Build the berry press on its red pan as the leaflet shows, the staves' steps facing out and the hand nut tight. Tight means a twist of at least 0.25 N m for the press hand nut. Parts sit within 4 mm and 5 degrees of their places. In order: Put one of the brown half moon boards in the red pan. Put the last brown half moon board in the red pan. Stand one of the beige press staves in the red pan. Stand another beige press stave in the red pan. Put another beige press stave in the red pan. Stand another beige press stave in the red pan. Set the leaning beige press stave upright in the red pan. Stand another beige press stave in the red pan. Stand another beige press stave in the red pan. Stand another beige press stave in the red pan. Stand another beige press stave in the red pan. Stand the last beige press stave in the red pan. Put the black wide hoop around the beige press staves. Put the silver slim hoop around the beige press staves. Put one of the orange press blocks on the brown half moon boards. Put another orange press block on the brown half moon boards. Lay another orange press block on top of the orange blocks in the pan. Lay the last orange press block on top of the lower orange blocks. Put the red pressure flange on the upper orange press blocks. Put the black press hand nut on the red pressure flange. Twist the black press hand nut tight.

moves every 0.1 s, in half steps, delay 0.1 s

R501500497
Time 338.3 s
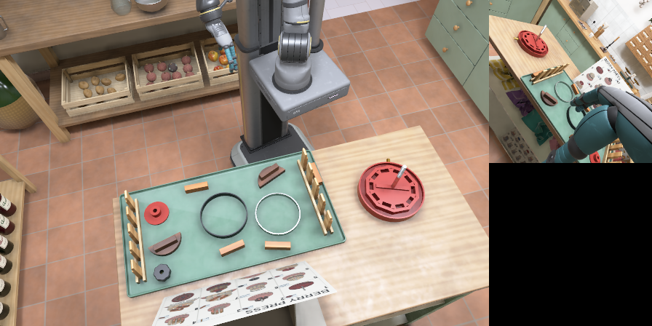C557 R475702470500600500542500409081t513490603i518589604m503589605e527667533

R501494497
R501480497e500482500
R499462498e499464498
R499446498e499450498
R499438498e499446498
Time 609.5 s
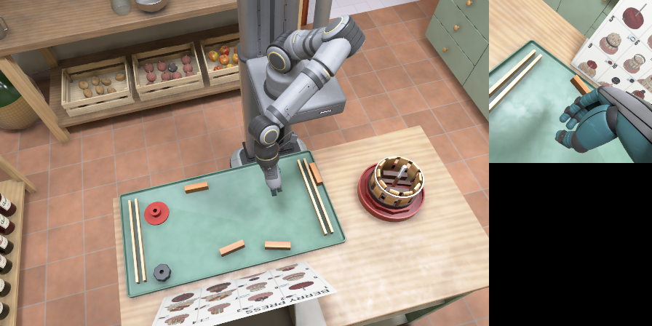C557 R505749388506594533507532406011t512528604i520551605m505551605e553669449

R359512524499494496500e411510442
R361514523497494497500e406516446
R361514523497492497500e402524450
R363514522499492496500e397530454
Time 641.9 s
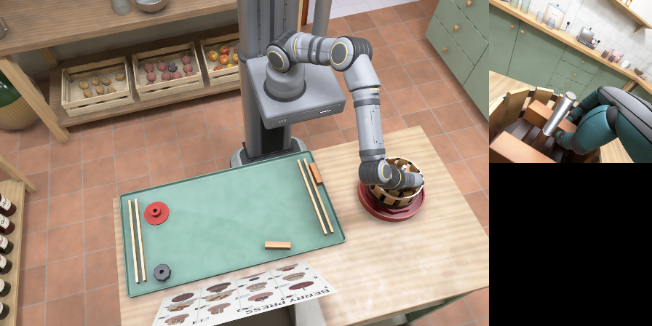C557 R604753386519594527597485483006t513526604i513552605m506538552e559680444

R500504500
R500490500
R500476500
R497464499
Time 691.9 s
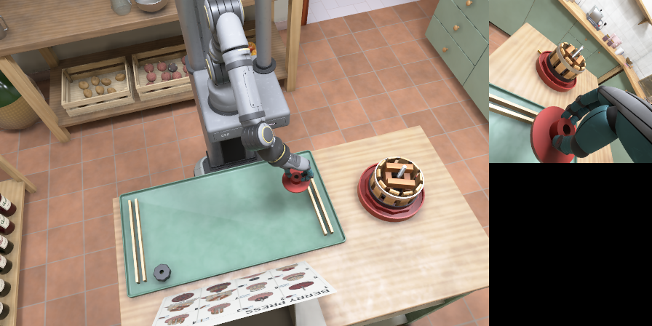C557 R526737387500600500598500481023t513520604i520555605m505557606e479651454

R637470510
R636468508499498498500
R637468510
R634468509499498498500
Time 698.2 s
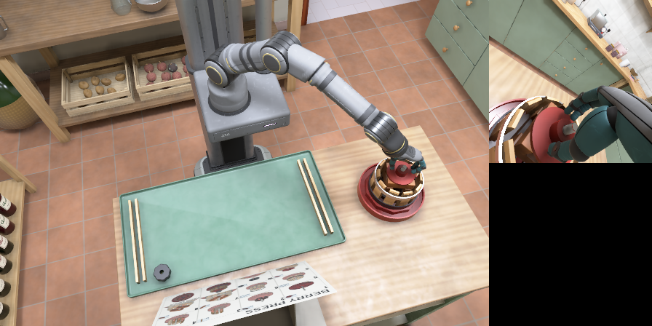C557 R600741393501600497599499484045t513511605i520568605m505568606e513673442

R497430499
R497426499
R497434499
R497454499
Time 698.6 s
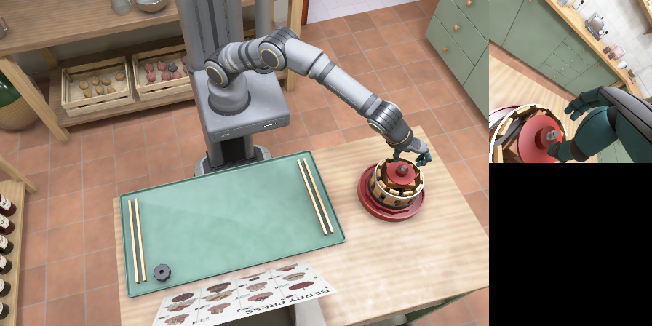C557 R600730393501600497599498484045t513511605i520568605m505568606e512671443

hold
hold
hold
hold
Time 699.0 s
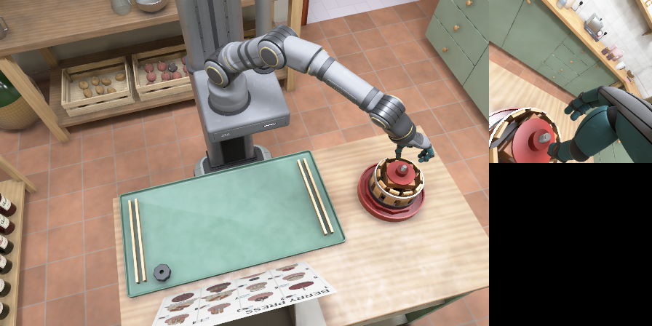C557 R600726393501600497599499484045t513511605i520568605m505568606e512670444

B500499500
B500493500
B500481500
B500467500
B500454499
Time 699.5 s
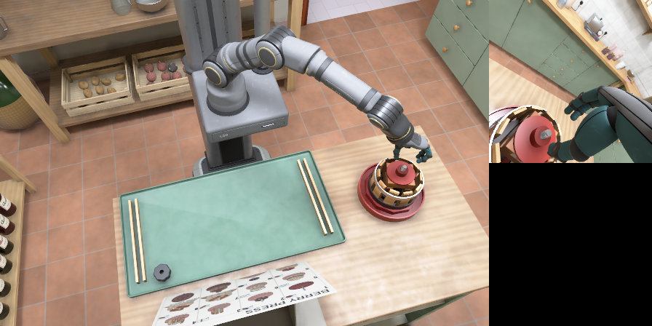C557 R597726392501600497599499484045t513511605i520568605m505568606e508670443

B499445499
B499440499
B499438499
B500438499
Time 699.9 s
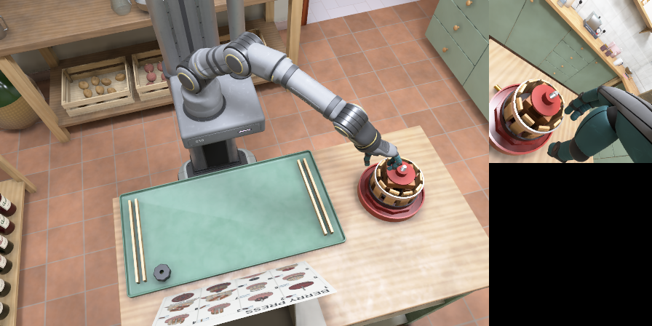C557 R574725387501600497599499484045t513511605i520568605m505568606e486670438

B500443500
B500451500
B499462499
B499474499
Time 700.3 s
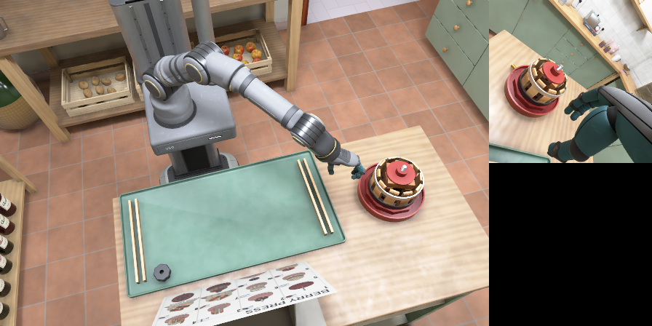C557 R550725381501600497599498483045t513511605i520568605m505568606e463670432

B500488500
hold
hold
hold
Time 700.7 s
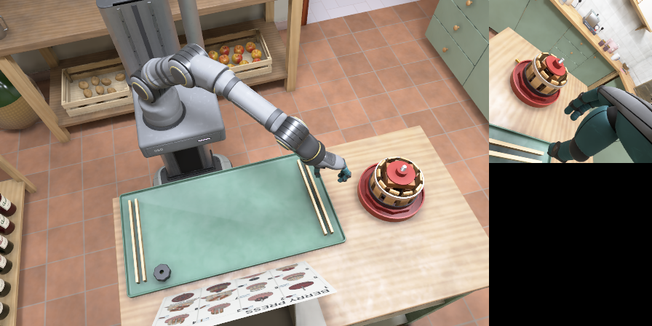C557 R544726379501600497599498483045t513511605i520568605m505568606e456670431

hold
hold
hold
R485494493t500498500i500502500m500501500
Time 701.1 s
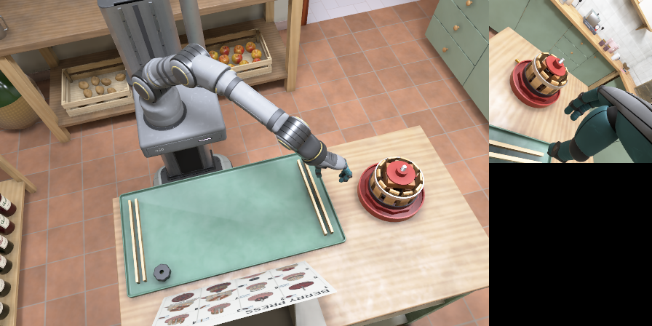C557 R544726379501600497599499483045t513511605i520568605m505568606e456670431

R465492488t500493500i500507500m500507500
R437498475t500490500i500510500m500510500
R414510465
R396520458
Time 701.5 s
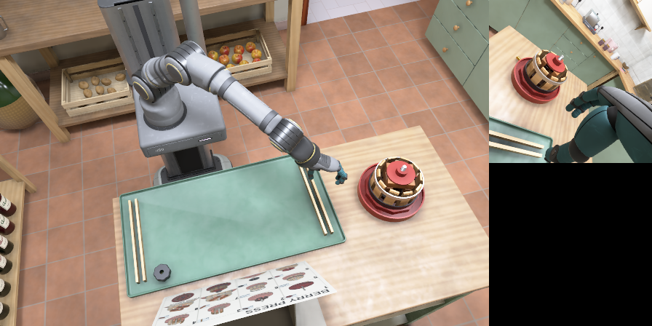C557 R538725377501600497599498483060t513503605i520576606m505576606e454668431

R386526454503498501500
R381532453
R379534452
R379536452
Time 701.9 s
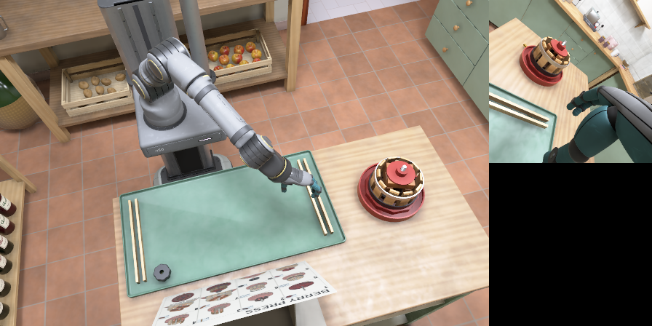C557 R520730370501600498599499484065t513500605i520578605m505578606e444663429

R378536450500498500500
R376538451
R376538451
R376540451503498501500
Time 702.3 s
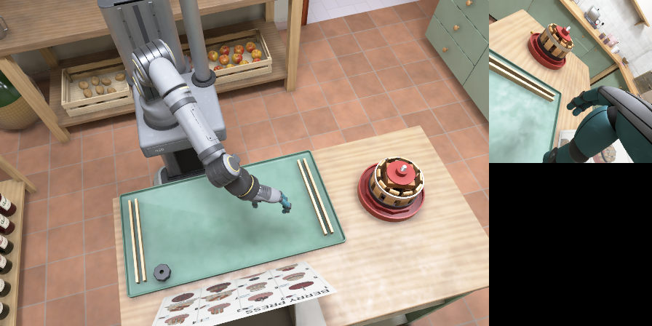C557 R500736362501600497599498485066t513500605i520578605m505578606e436661426

R378538450
R378538450e468514472
R378538450
R376540451
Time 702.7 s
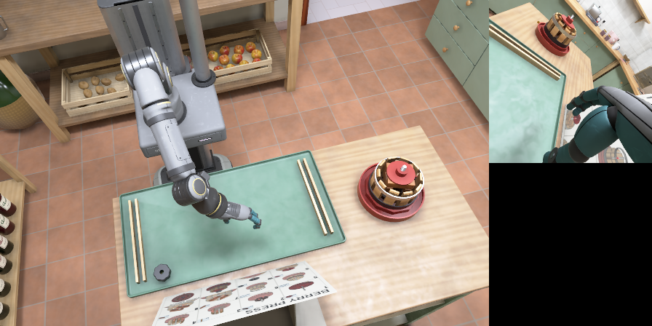C557 R480742354501600499599499486066t513500605i520578605m505578606e429662422

R376538451501498502500
R376538451
R379538452
R381540451
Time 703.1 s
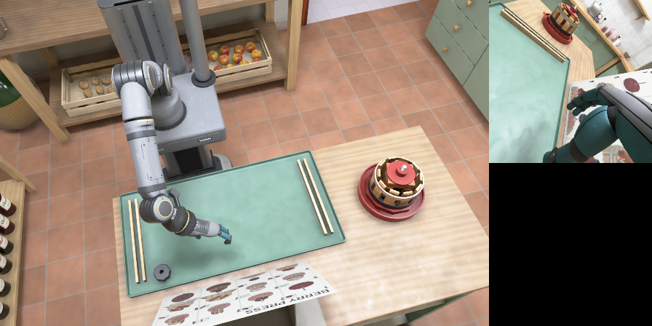C557 R460749346500600499599500486066t513500605i520578605m505578606e423666416

R381540453500498500500
R384540454
R387540456
R394542459
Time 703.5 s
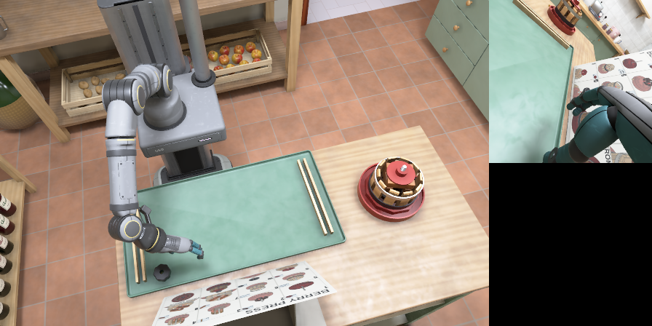C557 R441755338500600499599499487066t513500605i520578605m505578606e416673410

R402542463503500501500
R422542470
R442538477
R467526487
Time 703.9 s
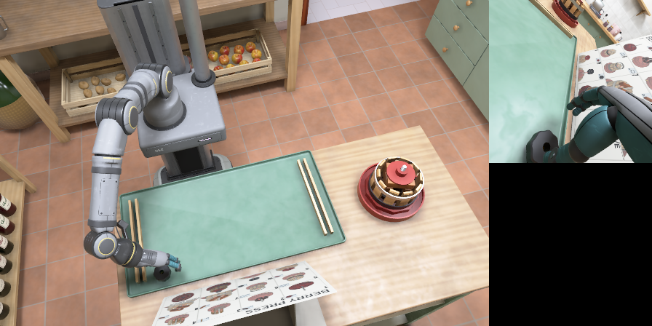C557 R426762332500600501599500488066t513500605i520578605m505578606e409684404

hold
hold
hold
hold
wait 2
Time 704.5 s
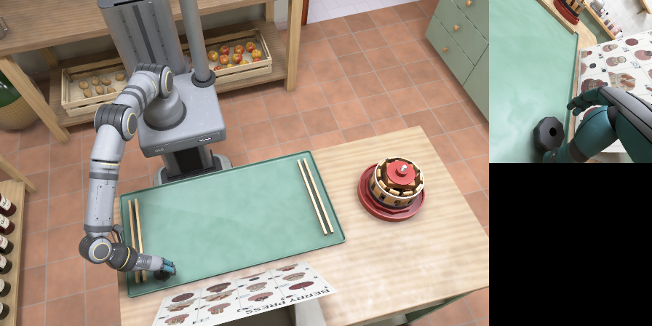C557 R423765331500600500599500488066t513500605i520578605m505578606e407688402

hold
R502500499
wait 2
R500512500
R500524500
R500536500
R500540500
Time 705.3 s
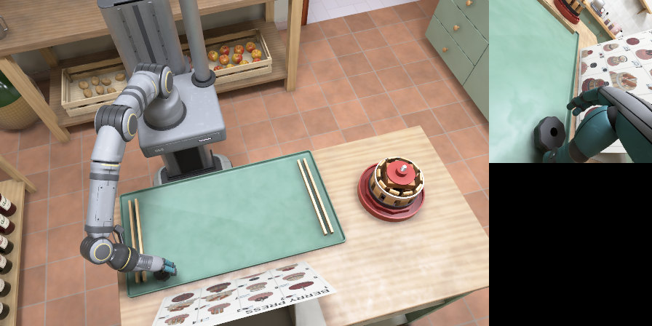C557 R424766331500600500599500488066t513500605i520578605m505578606e408689402

R500538500
R500532500
R500520500
R500510500497498499500
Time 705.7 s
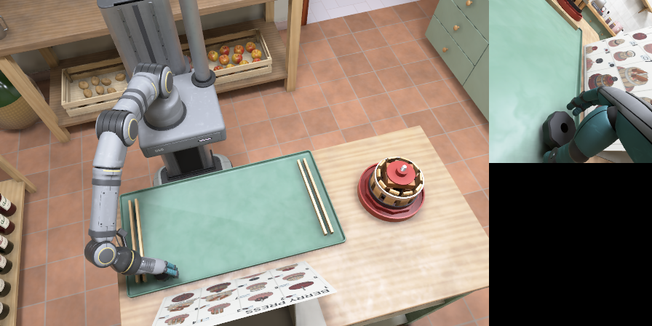C557 R424773331500600501599500488066t513500605i520578605m505578606e407692400

hold
hold
R500500500500500500500
hold
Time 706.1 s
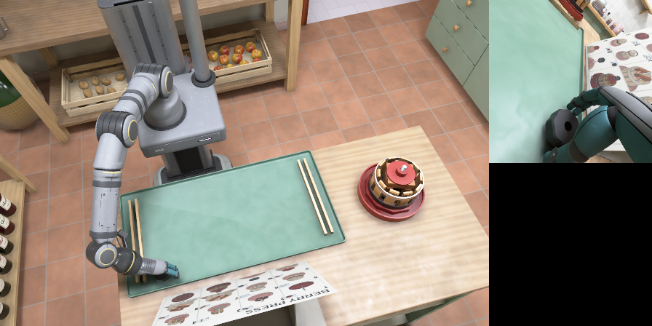C557 R424774331500600500599500488066t513500605i520578605m505578606e407693400

Rt500505500i500496500m500496500
hold
Ri500496500m500496500
Rt500504500i500496500m500495500
Rt500504500i500495500m500495500
Rt500504500m500495500
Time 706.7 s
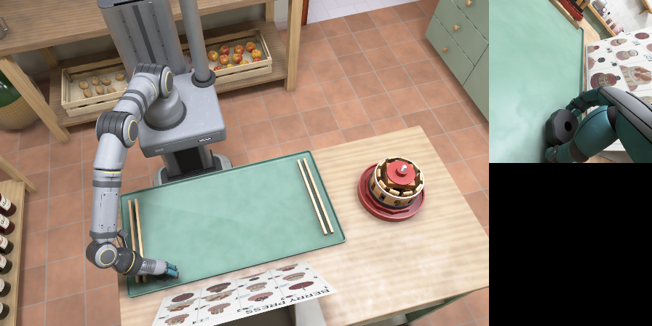C557 R424774331500600500599500488056t513505605i520573605m505573606e407693400

Rt500504500i500495500m500495500
Rt500504500i500495500m500494500
Rt500504500i500495500m500494500
Rt500499500i500495500m500499500
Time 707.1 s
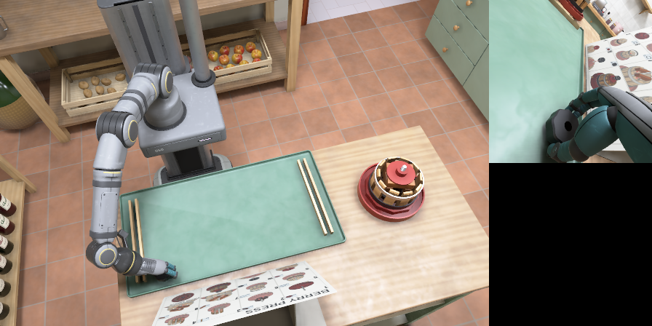C557 R424774331500600500599500488045t513510605i520567605m505567606e407693400

Rt500504500i500499500m500498499
Rt500510499i500498499m500496498
R500494500t501516498i500495499m500494498
R500484500
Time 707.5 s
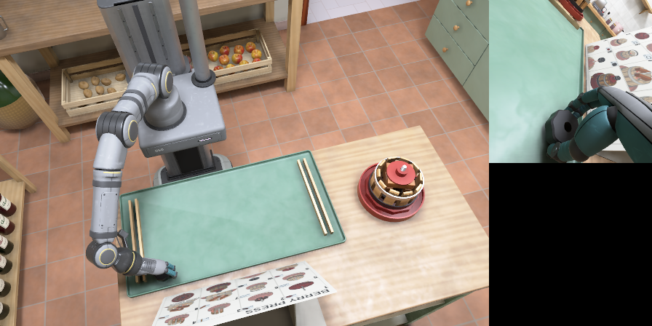C557 R424774331500600500599500488043t513510605i520566605m505565605e407693400

R500468500t501515498i499493499m500492498e510482505
R500456500
R500450500
R501456502
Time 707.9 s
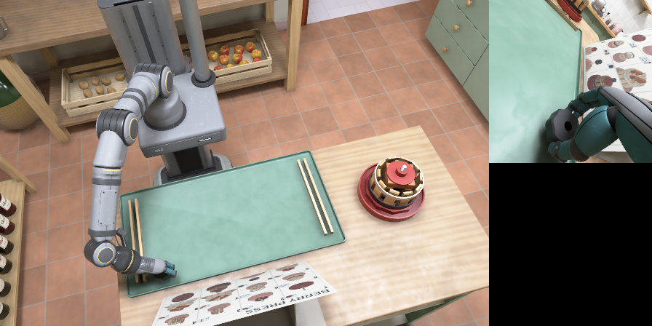C557 R424770331500600500599500488042t513511604i520565605m505565605e408690401

R498466501
hold
R500490500
R500496500
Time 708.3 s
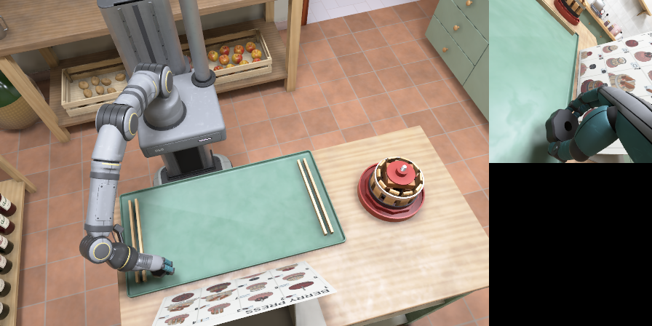C557 R424765331500600500599500488042t513511604i520565605m505565605e408687402

hold
hold
hold
B500505500
B500513500
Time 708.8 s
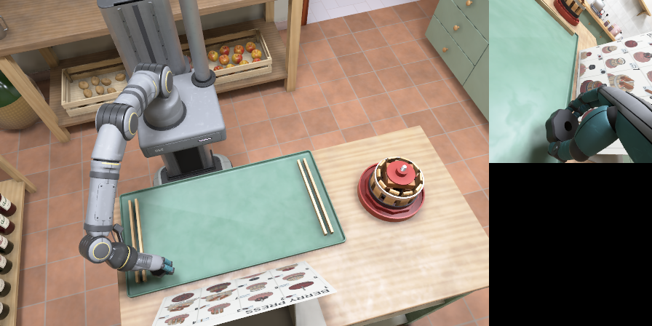C557 R424764331500600500599500488042t513511604i520565605m505565605e408687402

B500523500
B500532500
B500541500
B500549500
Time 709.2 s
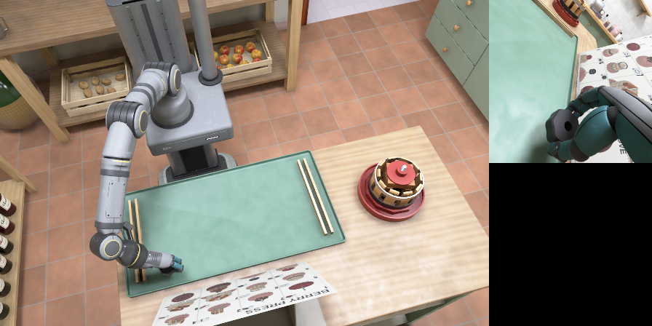C557 R432764333501600500599499488042t513511604i520565605m505565605e417687404

B500556500
B500561499
B500566499
B500569500
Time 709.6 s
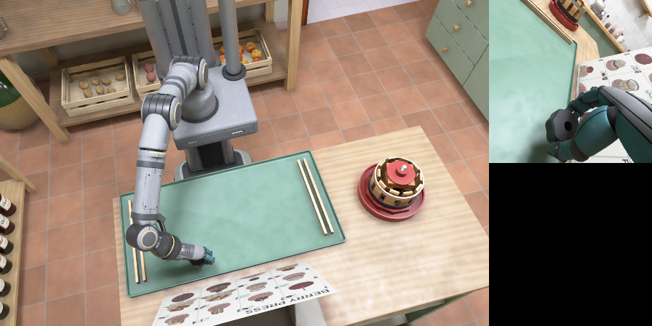C557 R454764338500600500599500488042t513511604i520565605m505565605e439687409

B500570500
B500570500
B500570500
B500567500
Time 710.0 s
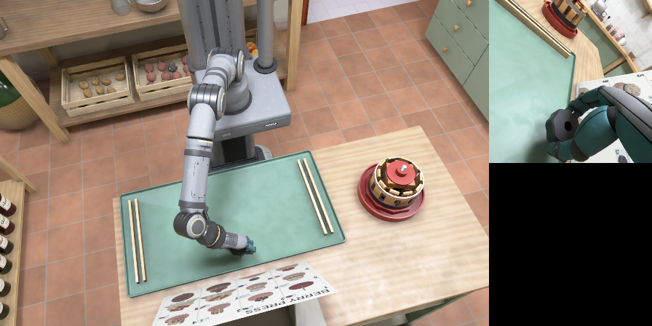C557 R483764345500600500599500488042t513511604i520565605m505565605e468687416

B500563499
B500558499
B500552500
B500544500
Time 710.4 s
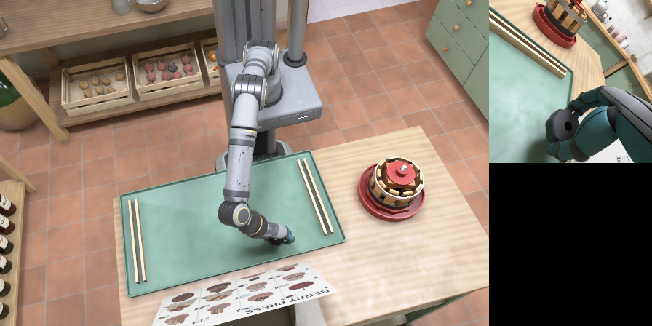C557 R510764351500600500599500488042t513511604i520565605m505565605e495687422

B500536500
B500527500
B500517500
B500507500
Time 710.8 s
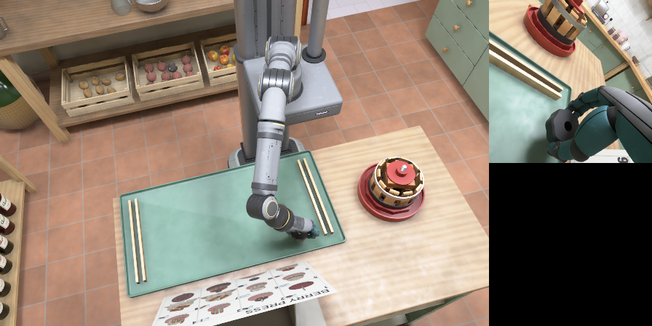C557 R526764355500600500599500488042t513511604i520565605m505565605e510687426

hold
hold
hold
hold
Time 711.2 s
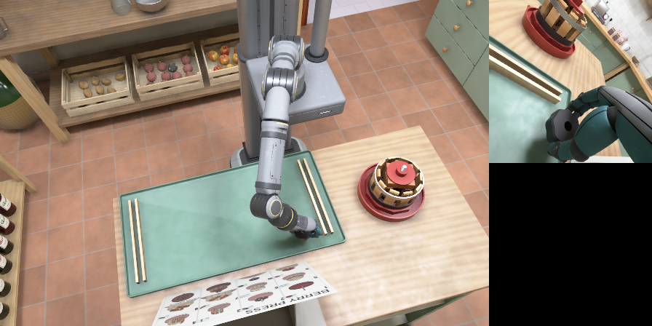C557 R527764355500600500599500488042t513511604i520565605m505565605e512687426

R511486506
R524472512500498500500
R551454526
R572444537500496500500
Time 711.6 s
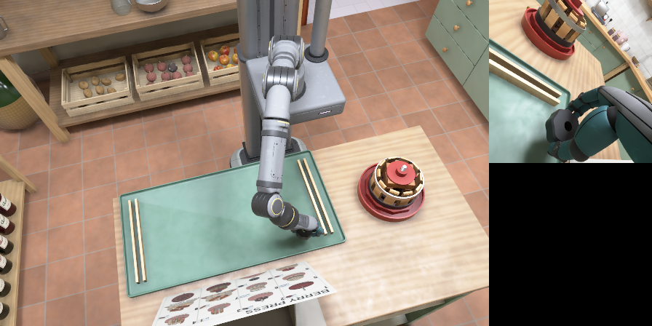C557 R528763356500600500599500488042t513511604i520565605m505565605e513685427

R591438547500494500500
R601436551500492500500
R609436555502492499500
R612438558502492499500
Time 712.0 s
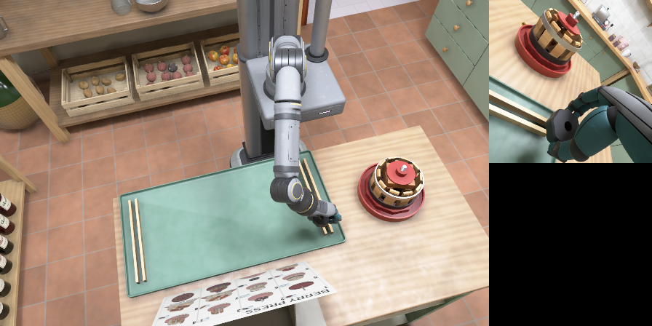C557 R542753362500600499600500491042t513511604i520565605m505565605e518674433

R612440558
R615440559500494500500
R615440559500492500500
R615438559500492500500
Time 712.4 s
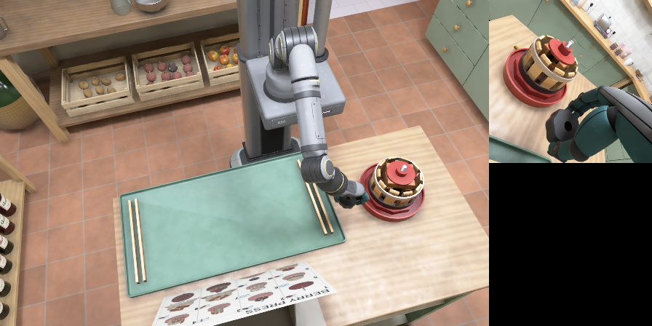C557 R560743371500600500600500494042t513511604i520565605m505565605e524665441

R612440558502492499500
R609442557502494499500
R609446555502494499500
R606450554500494500500
